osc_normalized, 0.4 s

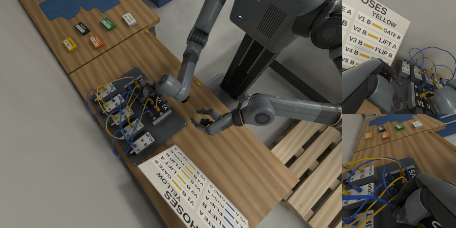R 664 -133 67, 70 -8 -71, -44 -83 -35, 0, tips 12 33 124, 24 52 125, 6 45 64, -14 43 56. L 544 130 161, 20 -86 -47, -92 -32 21, 11, tips 17 -27 124, 25 -65 125, 6 -44 75, -13 -40 67. Base. Camera 729 240 754, -18 -29 -94, -78 62 -5

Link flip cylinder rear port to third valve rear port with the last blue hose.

[0.001, 0.002, 0.067, 0.000, 0.000, 0.000, 1.00, -0.009, -0.042, 0.017, 0.005, 0.052, 0.022, 0.000, 0.000, 0.012, -0.001, -0.004, 0.019, 0.000, 0.000, 0.000, 0.000, 0.000, 0.000, 0.77, 0.000, 0.000, 0.000, 0.000, 0.000, 0.000, 0.000, 0.000, 0.000, 0.000, 0.000, 0.000, 0.000, 0.000, 0.000]
